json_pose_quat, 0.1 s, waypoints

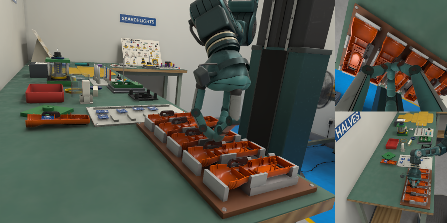R 283 253 63, 0 0 -100, 8 -100 0, 0, tips 0 -7 151, 7 4 150, -7 4 150. Base. Camera 537 634 225, -35 -90 -27, -94 34 8
{"arm": {"position": [0.283, 0.253, 0.063], "rotation": [0.002, 0.999, 0.042, -0.003], "gripper": 0.000, "thumb": [0.000, -0.007, 0.151], "index": [0.007, 0.004, 0.150], "middle": [-0.007, 0.004, 0.150]}, "base": [0.000, 0.000, 0.000]}

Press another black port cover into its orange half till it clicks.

{"arm": {"position": [0.283, 0.253, 0.048], "rotation": [0.009, 0.999, 0.042, 0.001], "thumb": [0.000, 0.000, 0.148], "index": [0.004, 0.003, 0.148], "middle": [-0.004, 0.002, 0.148]}, "base": [0.001, 0.000, 0.000]}
